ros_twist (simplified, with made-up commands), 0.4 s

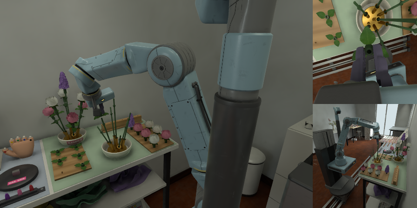R 534 165 235, 29 -24 -93, -6 -97 23, 13. Base. Camera -179 392 534, 76 -55 -35, -59 -81 0

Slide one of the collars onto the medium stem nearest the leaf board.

twist: {linear: {x: 0.002, y: -0.006, z: -0.030}, angular: {x: 0.00, y: 0.00, z: 0.00}}
gripper: {position: 0.000}
cmd_vel: {linear: {x: 0.000, y: 0.000}, angular: {z: 0.000}}
